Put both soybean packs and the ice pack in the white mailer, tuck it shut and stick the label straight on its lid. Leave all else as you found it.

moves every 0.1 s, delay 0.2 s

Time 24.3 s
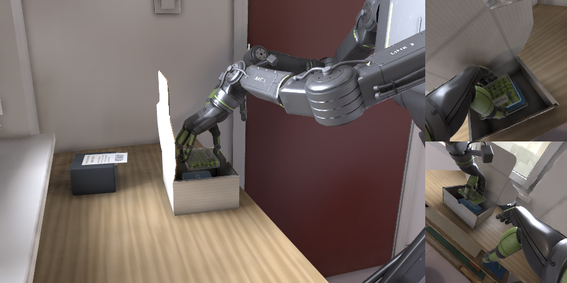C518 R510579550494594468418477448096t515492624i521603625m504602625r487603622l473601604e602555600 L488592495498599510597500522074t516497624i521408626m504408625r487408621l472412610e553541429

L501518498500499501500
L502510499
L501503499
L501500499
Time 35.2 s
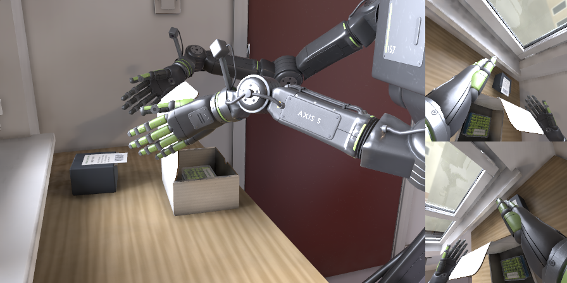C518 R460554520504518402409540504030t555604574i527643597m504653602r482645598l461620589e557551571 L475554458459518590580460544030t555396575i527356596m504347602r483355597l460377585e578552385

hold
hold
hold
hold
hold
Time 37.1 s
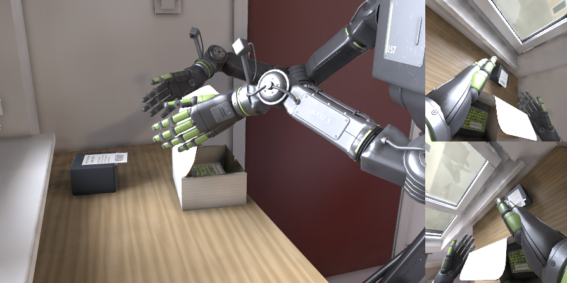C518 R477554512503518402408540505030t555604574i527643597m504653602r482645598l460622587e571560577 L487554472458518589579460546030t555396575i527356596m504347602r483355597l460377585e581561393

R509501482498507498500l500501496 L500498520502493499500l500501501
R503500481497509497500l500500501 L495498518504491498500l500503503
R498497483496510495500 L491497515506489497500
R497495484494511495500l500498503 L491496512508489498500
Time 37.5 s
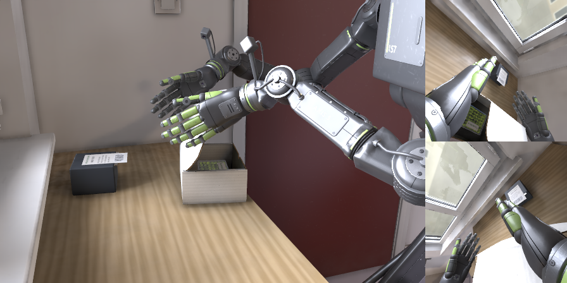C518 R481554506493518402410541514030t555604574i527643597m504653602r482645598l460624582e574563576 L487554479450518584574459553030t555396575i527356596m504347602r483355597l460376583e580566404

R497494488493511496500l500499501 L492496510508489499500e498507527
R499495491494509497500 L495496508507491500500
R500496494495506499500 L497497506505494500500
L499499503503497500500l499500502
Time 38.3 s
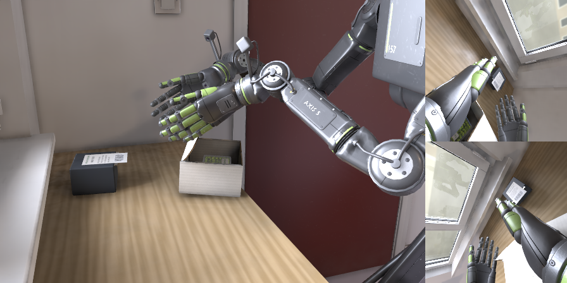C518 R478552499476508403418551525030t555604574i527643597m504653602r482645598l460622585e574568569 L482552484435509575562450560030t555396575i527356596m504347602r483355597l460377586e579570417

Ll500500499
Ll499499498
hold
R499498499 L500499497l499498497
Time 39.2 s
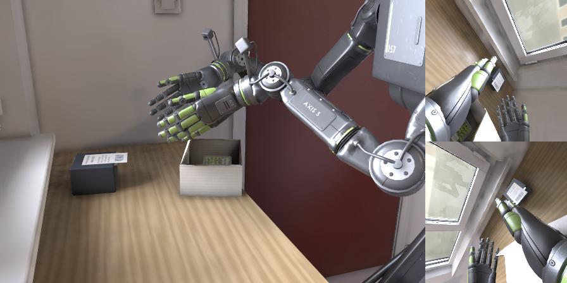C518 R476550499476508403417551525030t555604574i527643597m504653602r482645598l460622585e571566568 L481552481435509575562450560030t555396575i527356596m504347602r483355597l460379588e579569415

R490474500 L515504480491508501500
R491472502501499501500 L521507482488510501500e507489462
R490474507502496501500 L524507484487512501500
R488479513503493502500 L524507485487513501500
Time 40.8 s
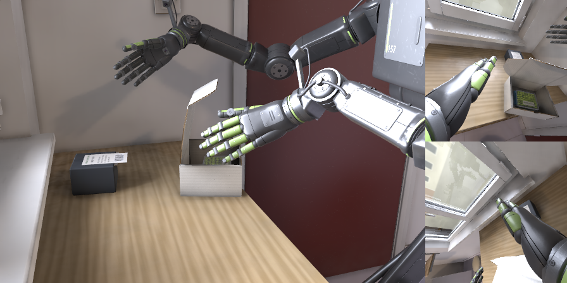C518 R458533516507518402408540500030t555604574i527643597m504653602r482645598l460622585e550541568 L518569463482567572595494529030t555396575i527356596m504347602r483355597l461380588e592548372

L522509501487510502500
L519508500489508502500
L514505500492506501500
L509502501495504501500
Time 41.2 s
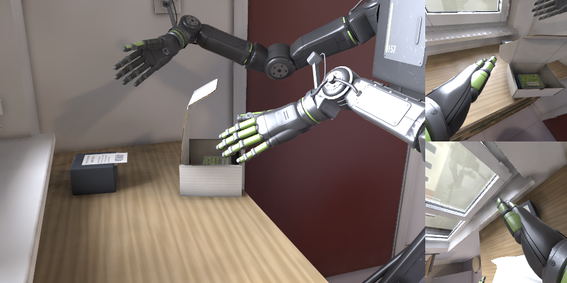C518 R458533516507518402408540501030t555604574i527643597m504653602r482645598l460622585e550541568 L528574463490580559599501515030t555396575i527356596m504347602r483355597l461380588e592546370

L505501501497502500500
hold
hold
Ll500499498
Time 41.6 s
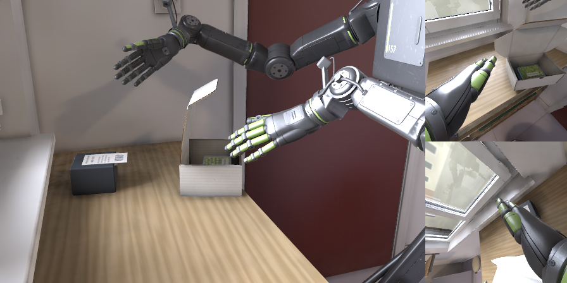C518 R458533516507518402408540501030t555604574i527643597m504653602r482645598l460622585e550541568 L531576463493584554599502510030t555396575i527356596m504347602r483355597l461380588e592546370

Lt509506503i499504505m500501502r500500501
Lt522530518i497515515m500511510r501505506
Lt516560537i496525521m500525518r502515514l502501502
Lt484583544i496530521m500535518r503522517l506508507
Lt445585531m500529512r503522514l509512511
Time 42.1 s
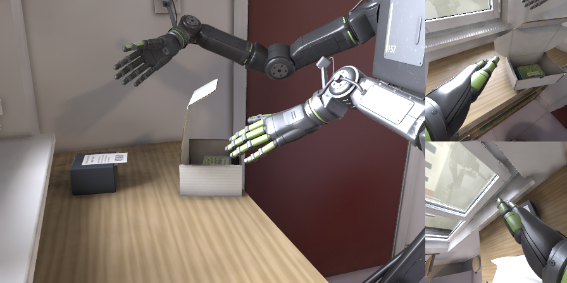C518 R458533516507518402408540501030t555604574i527643597m504653602r482645598l460622585e550541568 L531576463493584554599502510039t572413586i525366607m504354609r483358601l461381590e592546370

Lt445559513i498513506m500520506r503523511l507509508
Lt469531499m500511502l504505504
Lr501509503l502504503
Lt494504499
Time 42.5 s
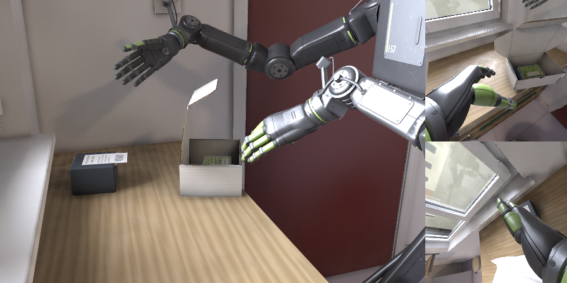C518 R458533516507518402408540501030t555604574i527643597m504653602r482645598l460622585e550541568 L531576463493584554599502510096t524506625i521393623m504390625r487388620l470392599e592546370

Lt494491501i500513501m500509500r500509500l502506504
L500499502t496488501i500517501m500512500r500512500l501509505
L500500505498501501500t499486501i500514500m500512500r500512500
L499500510495501501500i500513500m500512500r500512500l500507503e485502510
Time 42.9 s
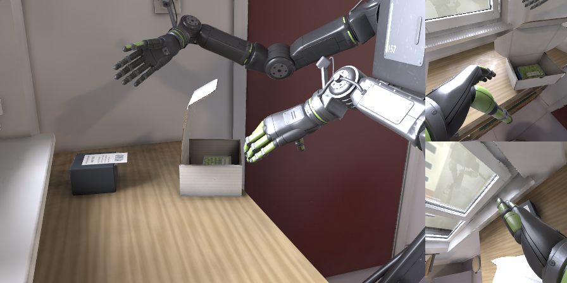C518 R458533516507518402408540501030t555604574i527643597m504653602r482645598l460622585e550541568 L531576463493584554599502510093t516508624i521403625m504399625r488398622l472399604e591546371

L497500514494501501500i500514500m500512500r500512500l500509503
L496501517493501502500i500513500m500512500r500512500l500509502
L497502518492502502500t499498498i500512500m500512500r500512500l500515501
L497501518491502502500t499491499i500504500m500512500r500512500l500513500
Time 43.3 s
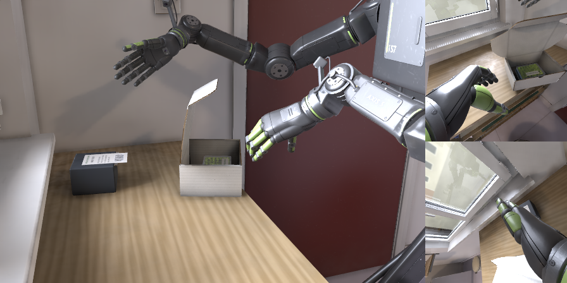C518 R458533516507518402408540501030t555604574i527643597m504653602r482645598l460622585e550541568 L529576468492588548600504508063t516496626i521421625m504415625r488415621l472410609e584548377

L496501518492501501500t500489500i500504500m500510500r500510500l500511500
L496501519492501501500t500488500m500505500r500505500l500505500
L496502519492502502500t500488500m500503500r500503500l500503500
L496502518492502502500t500499500r500501500
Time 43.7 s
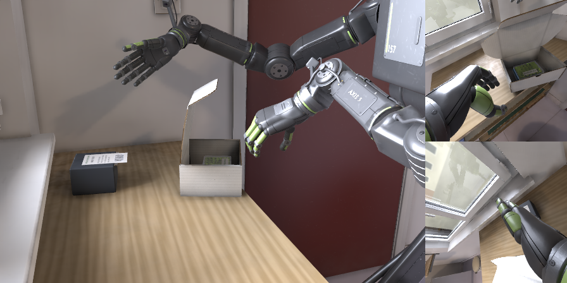C518 R458533516507518402408540501030t555604574i527643597m504653602r482645598l460622585e550541568 L527577476491593536600507506043t515487624i520429625m504429625r488429622l472426609e575551388

L497502518491501502500t500496499i500504499m500503499e481499526
L496501518491501502500t500499500i501499500m499500500e481497526
L496501518492501502500t500494499i500501500m500501500e483497526
L496501518492502502500t501491499i500502500m500501500
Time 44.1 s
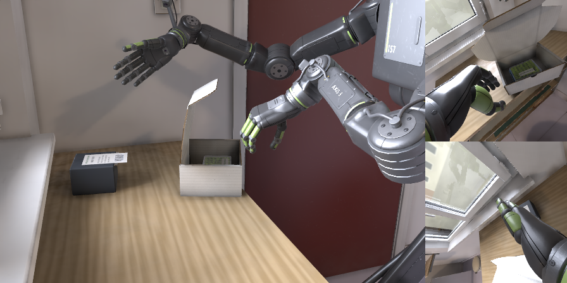C518 R458533516507518402408540501030t555604574i527643597m504653602r482645598l460622585e550542568 L525579484490597524599510502033t515480624i521432625m504432625r488430622l472428609e567551399

L497502518492502501500t500499500i500499500m500499500
L497502518492501501500t500498500i500501500m500501500
L496502519492501502500t499502501i500498501m500499501
L493504520493501502500t500501501
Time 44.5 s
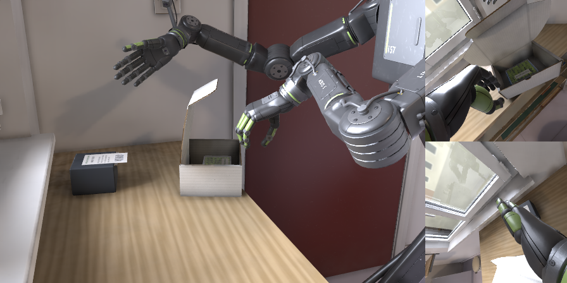C518 R458533516507518402408540501030t555604574i527643597m504653602r482645598l460622585e550542568 L523580492488599512599512498028t515474624i521432625m504431625r488430622l472428609e561550411

L491508521494501501500m500499500
L489510521496501501500
L489510520e497497522
L491509515
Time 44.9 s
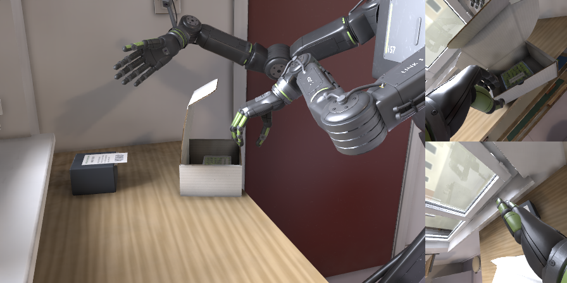C518 R458533516507518402408540501030t555604574i527643597m504653602r482645598l460622585e550542568 L519583501487599501599513496030t515476625i521431626m504431625r488430622l472428609e558549424

L494506508
L498502503500500500500
hold
hold
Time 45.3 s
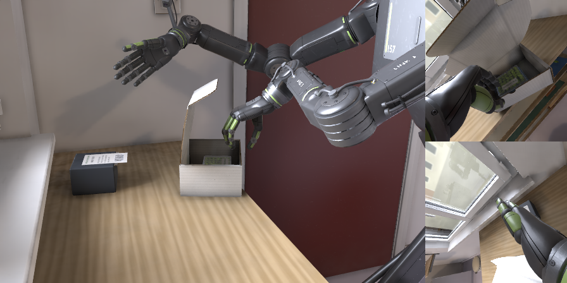C518 R458533516507518402408540501030t555604574i527643597m504653602r482645598l460622585e550541568 L515587506486599501599514495030t515476625i521431626m504431625r488430622l472428609e558549428

L501499499
hold
hold
L501500498
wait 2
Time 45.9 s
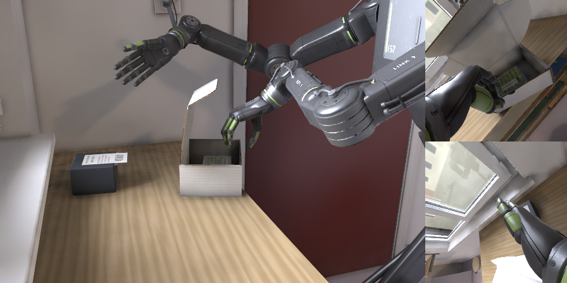C518 R458533516507518402408540501030t555604574i527643597m504653602r482645598l460622585e550541568 L515587506486599501599514495030t515476625i521431626m504431625r488430622l472428609e558549428

L502502499
L502505500
L502510500
L502514500
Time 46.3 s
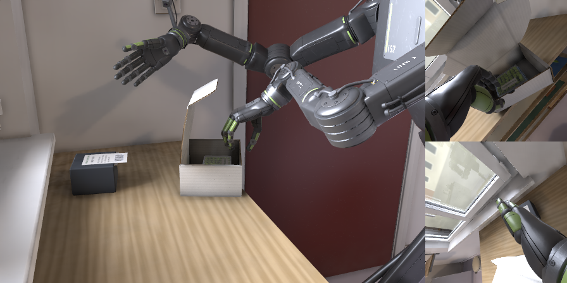C518 R458533516507518402408540501030t555604574i527643597m504653602r482645598l460622585e550541568 L515589506486599501599514495030t515476625i521431626m504431625r488430622l472428609e558549428

L501516499
L501515499
L501511499
L501506499
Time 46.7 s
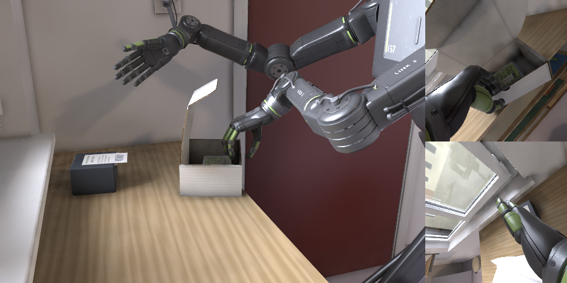C518 R458533516507518402408540501030t555604574i527643597m504653602r482645598l460622585e550541568 L515596507486599501599514495030t515476625i521431626m504431625r488430622l472428609e560552428

hold
hold
hold
hold
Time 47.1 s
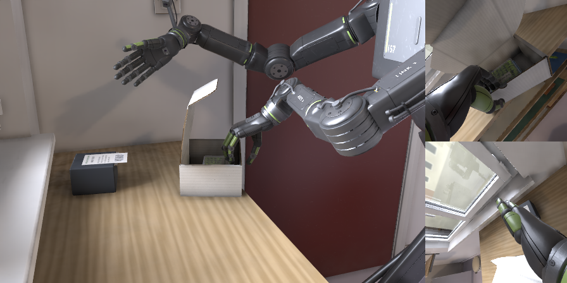C518 R458533516507518402408540501030t555604574i527643597m504653602r482645598l460622585e550541568 L515598507486599501599514495030t515476625i521431626m504431625r488430622l472428609e561553428

Lt500494500i500507500m500505500r500505500l501505500
hold
Lt500494500i500507500m500505500r500505500l500505500
Lt500495500i500507500m500505500r500505500l500505500
Lt500495500i500507500m500505500r500505500l500505500
Lt500495500i500507500m500505500r500505500l500505500
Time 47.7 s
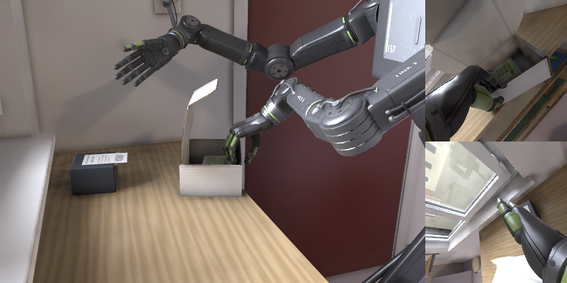C518 R458533516507518402408540501030t555604574i527643597m504653602r482645598l460622585e550541568 L515598506486599501599514495016t515469625i521439626m504437625r488436622l472434609e561553428

Lt500495500i500507500m500505500r500505500l500505500
Lt500495500i500506499m500505500r500505500l500505500
Lt500494500i500504499m500505500r500505500l500505500
Lt500494500m500505500r500505500l500506500
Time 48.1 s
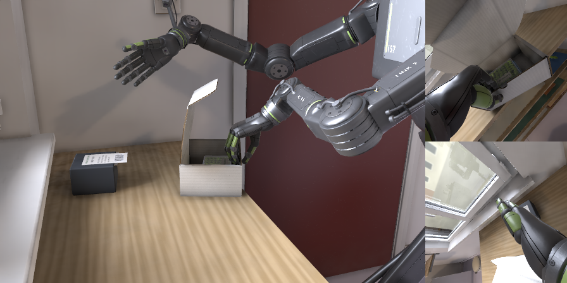C518 R458533516507518402408540501030t555604574i527643597m504653602r482645598l460622585e550541568 L515597506486599501599514495003t515463625i521446627m504444625r488443622l472441609e561553428

Lt500495498i500506498m500501499r500509500l500509500
Lt501489496i499509497m500502499r500506499
Lt502482492i499512495m500503497r501504498l501502499
Lt502479491r501504498l502502499
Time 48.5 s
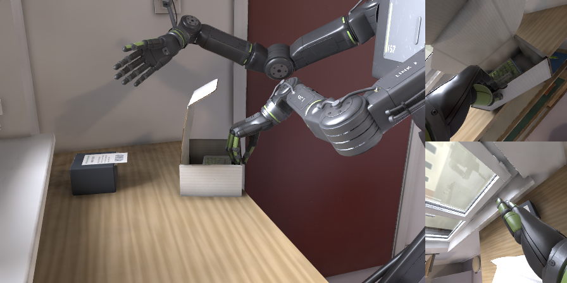C518 R458533516507518402408540501030t555604574i527643597m504653602r482645598l460622585e550541568 L515597507486599501599514495000t515462625i521448626m504447625r487449623l471449610e561553428

Lt502480492r501502499
L500499497500499501500t501481493m500502500l501501500
L499499495500497501500
L497499491500495500500
L495499486500494500500e498498495
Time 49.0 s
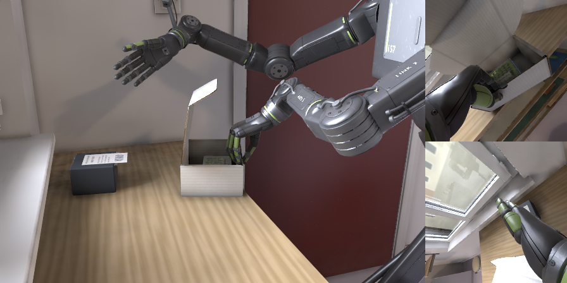C518 R458533516507518402408540501030t555604574i527643597m504653602r482645598l460622585e550541568 L515598506486599500599514496000t516462625i522449626m504448624r488449622l472448610e561553428

L493499483500493500500
L492499481500491500500
L492499481500491500500
L493499481501491501500
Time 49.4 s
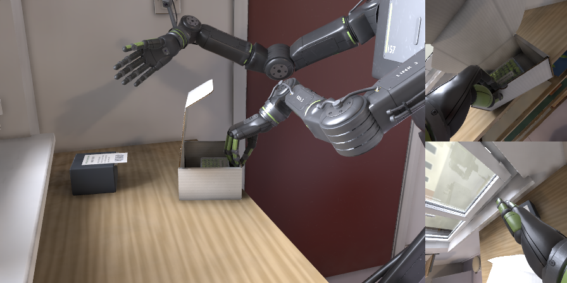C518 R458533516507518402408540501030t555604574i527643597m504653602r482645598l460622585e550542568 L512597501486599499599514505000t516462625i522449625m504448625r488448622l472447610e561553426

L492499481500491501500
L492499482500491500500
L493499484500492500500
L494499486500493501500
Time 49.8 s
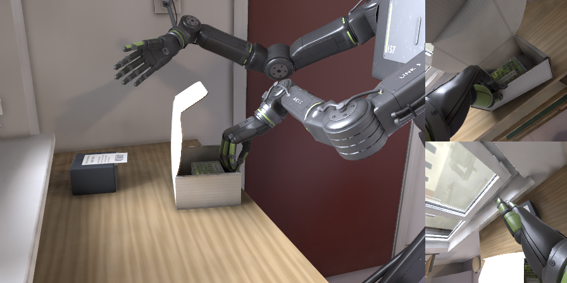C518 R458533516507518402408540501030t555604574i527643597m504653602r482645598l460622585e550542568 L509597493486599497598514517000t516462625i522449625m504448625r488448622l472447610e561553423

L496499490500495501500i498509497m501501499l501503499
L498499493500497500500
hold
hold
